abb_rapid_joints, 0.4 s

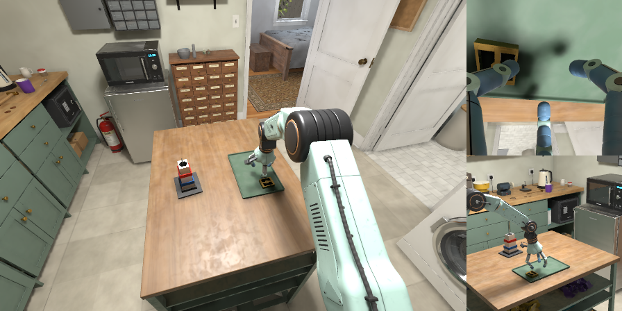R joints 9 51 74 -1 39 5, 655 -115 57, 20 -5 -98, 95 -24 21, 66, tips 0 -41 147, 35 21 147, -36 20 146. Torso joints 318. Base. Head -15 41. Camera 50 188 718, 73 -20 -66, -26 -97 0
MoveAbsJ [9.5,50.6,74.0,-0.7,39.1,5.3], vmax, fine, tool0;
g_MoveTo 65.9;
Set_thumb [0.0,-41.1,146.9];
Set_index [35.4,20.7,146.7];
Set_middle [-35.5,20.0,146.3];
Set_torso [317.7];
Set_base [0.0,0.0,0.0];
Set_head [-15.1,41.2];

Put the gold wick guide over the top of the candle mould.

MoveAbsJ [8.0,50.4,73.8,-4.9,44.5,33.5], vmax, fine, tool0;
Set_thumb [0.0,-40.4,146.4];
Set_index [34.7,20.6,146.0];
Set_middle [-35.3,20.3,146.3];
Set_base [0.0,-0.1,0.0];
